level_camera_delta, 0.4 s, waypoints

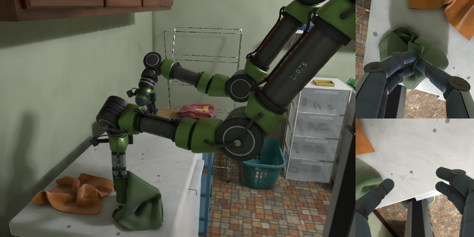R -118 445 1086, 0 100 0, 45 0 89, 60, tips 0 -39 145, 12 38 146, -12 38 147. L -171 501 822, 0 100 0, -8 0 100, 0, tips 0 9 146, 12 -5 147, -12 -6 147. Base. Camera 1496, 1 36 93, 100 -2 0

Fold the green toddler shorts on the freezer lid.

R501499500500499500500t500500500i500500500m500500499 L500488500499501499500t500477488i500518490m500517491 B500500500
